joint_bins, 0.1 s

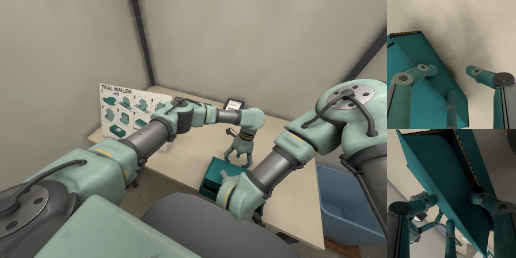R joints 100 -8 -134 134 76 -99 66, 369 -8 125, 56 -1 -83, -41 87 -28, 59, tips 0 -36 146, 37 21 146, -31 15 146. L joints 74 6 -92 66 117 -102 -89, 514 6 70, -17 0 -99, 99 -1 -17, 59, tips 0 38 146, 33 -18 147, -33 -18 146. Torso joints 420. Base. Camera 98 35 676, 62 29 -73, 42 -91 0

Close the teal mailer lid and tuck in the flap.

126 140 139 125 134 139 103 108 128 128 128 129 128 128 127 129 129 128 128 128 128 129 128 128 107 128 128 128 128 128 128 128 128 128 127 128 128 128
